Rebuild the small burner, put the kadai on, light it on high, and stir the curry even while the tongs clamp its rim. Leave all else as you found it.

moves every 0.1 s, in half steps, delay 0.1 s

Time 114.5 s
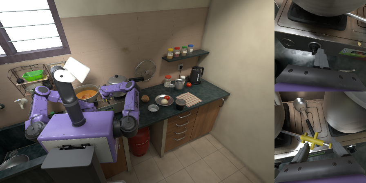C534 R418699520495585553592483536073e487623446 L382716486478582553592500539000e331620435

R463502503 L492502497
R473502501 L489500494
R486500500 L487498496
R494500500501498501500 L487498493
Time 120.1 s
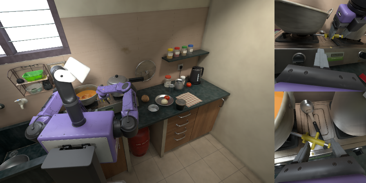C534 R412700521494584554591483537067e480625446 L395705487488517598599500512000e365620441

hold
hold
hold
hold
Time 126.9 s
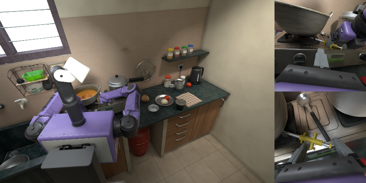C534 R413710514483581557596501528090e489630447 L394705487486514598599500514000e368621440

R500500500500500500480
hold
R500500500
hold
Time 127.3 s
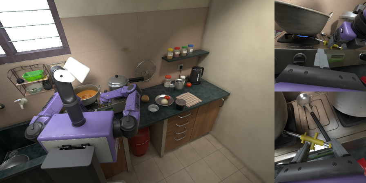C534 R412710514483581557596501528073e489630447 L394705487486514598599500514000e368621440

hold
hold
hold
hold
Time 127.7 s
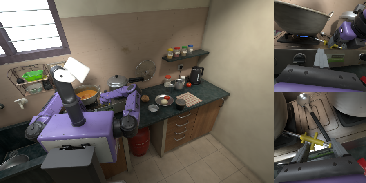C534 R412710514483581557596501528073e489630447 L394705487486514598599500514000e368621440

hold
hold
R500500500500500500494
hold
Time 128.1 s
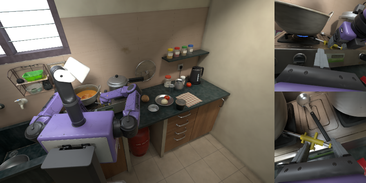C534 R412710514483581557596501528072e489630447 L394705487486514598599500514000e368621440

hold
hold
hold
R500498500
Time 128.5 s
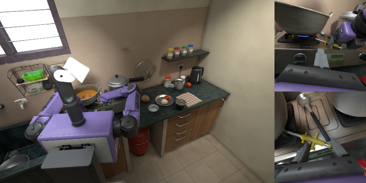C534 R413710514483581557596501528071e489630447 L394705487486514598599500514000e368621440

R501494501500500497500
R503486503499498493500
R506478506499498487500
R508470506497498483500
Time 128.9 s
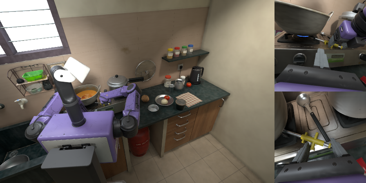C534 R413709515485581556596498528071e488629447 L394705487486514598599500514000e368621440

R516466507497498480500
R525464509496496479500
R540464512497494480500
R555466510497494483500
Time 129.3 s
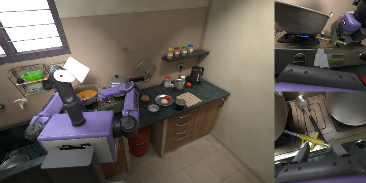C534 R416703516494584554594487530071e486625446 L394705487486514598599500514000e368621440

R569468508497494489500
R581470505499492493500
R588468503 L510502499497500503510
R589464502 L525508495493500510506
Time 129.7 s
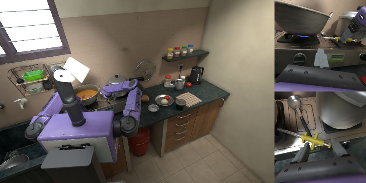C534 R428697518497584553592481535071e492620444 L394705487486514598599500514000e368621440

R591458492500504500500e572468468 L551516489483498520516
R595454479500512503500e575462460 L579526481470498529500
R605458464500522506500 L599530475457498539528
R618470449500532508500 L606528474447500543500
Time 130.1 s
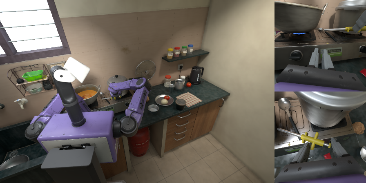C534 R444690516498584554593482532071e506615439 L404709485483524595598514514030e371622440

R629490440501540510500 L601524477442504543516
R633504436504542510500 L588520481436508541500
R633516436504544510500 L571514486433512535510
R632522434503544509500 L557512489430516529500
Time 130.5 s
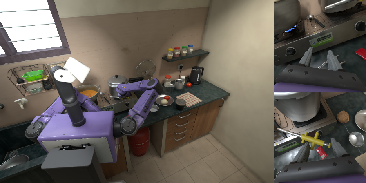C534 R467688506505583555599487510071e523611428 L421713481474550583590543502060e376625440

R631530436503544509500 L541510493431522524500
R631536436504542507500 L533512496431526518500
R625548439506540509500 L521512499431530512500
R619560441506538509500 L513514502432534505500
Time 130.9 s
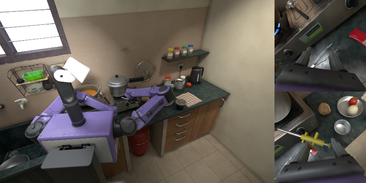C534 R490693495514583555599493485071e538616414 L429715480474577558582550471060e373627441

R599580450506534506500 L504516504434538498503
R575600462503526503500 L494520506435540494500
R547620476501516501500 L487522507439542487500
R526634489 L480524508444542483500
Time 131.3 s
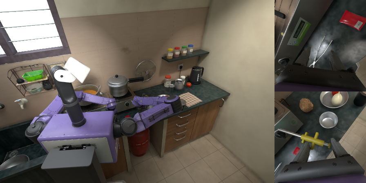C534 R507708487521582554594498466071e548626403 L430718480484595528571531437063e365631443

R511634497 L480522508452536480500
R504626504 L484518504466528483500
R503606509501500501500 L490512501479518487500
R503584509
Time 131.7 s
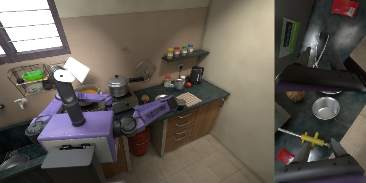C534 R509731487522582553593497464071e545632411 L427721482499600503558504418063e358638444

R501556507
R501534504
R500516503
R500506500
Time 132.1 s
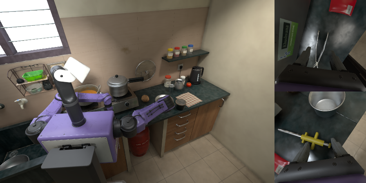C534 R510741488522582553593498464071e541636418 L426722482500600501556500417063e356639444

R500502500500500500490
hold
R500502500500500500510
R500502500500500500503
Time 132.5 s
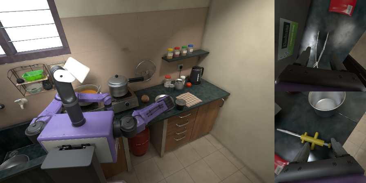C534 R510741488522582553593498464071e541637418 L426722481500600501556500417063e356639444

R500502500500500500506
hold
R499502501500500500503
hold
